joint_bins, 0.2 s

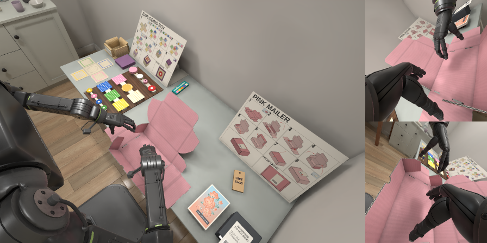R joints 18 42 -60 114 43 -48 -12, 350 -57 72, 1 2 -100, 38 93 3, 81, tips 13 -10 103, 18 89 104, 4 88 106, -11 90 102, -24 88 86. L joints -9 44 -37 128 13 -44 20, 347 113 105, 14 -10 -98, -79 58 -18, 81, tips 13 11 103, 18 -89 104, 3 -89 105, -11 -90 102, -24 -88 86. Torso joints 861. Base. Camera 218 -381 858, 41 39 -82, 74 -67 5

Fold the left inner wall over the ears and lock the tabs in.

103 128 141 147 88 120 167 254 128 128 128 128 128 128 128 128 128 128 128 128 128 128 128 100 150 141 122 125 184 128 255 128 128 128 128 128 128 128 128 128 128 128 128 128 128 128 128 128 128 128
